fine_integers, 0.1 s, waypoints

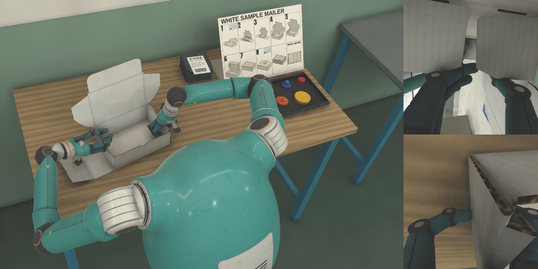R 482 -134 813, 25 9 -96, -5 100 8, 6, tips 0 -6 125, 12 17 131, -12 17 131. L 490 85 884, 8 -97 -21, 99 9 -6, 21, tips 0 38 152, 12 4 140, -12 -4 145. Base. Camera -516 472 2123, 52 -42 -75, -54 -83 10
48172,-13410,81287,-593,28877,1321,591,0,-610,12456,1152,1719,13130,-1152,1664,13076,48959,8496,88390,12610,14492,-10859,2107,0,3777,15226,1151,369,14028,-1152,-449,14469,0,0,0

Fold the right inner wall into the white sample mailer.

48340,-13519,81487,-642,28842,1509,0,0,-209,12356,1152,1512,13089,-1152,465,12346,48939,8588,87260,12537,14675,-11063,2544,0,4129,15208,1152,239,14080,-1151,-414,14453,-50,83,2
